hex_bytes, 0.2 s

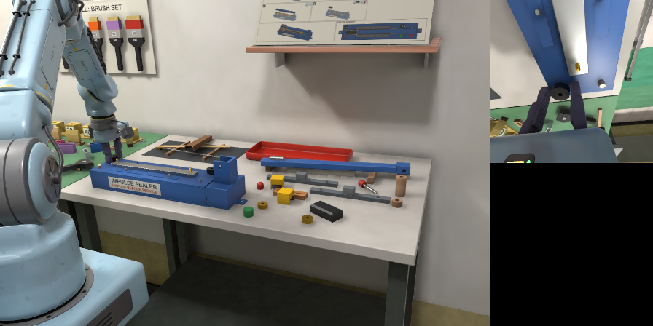R -391 388 1122, 0 100 0, -39 0 -92, 33. Base. Camera 454, -2 35 94, 100 5 0

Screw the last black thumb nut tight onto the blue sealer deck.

8527ED8057FF8042988B5800800800
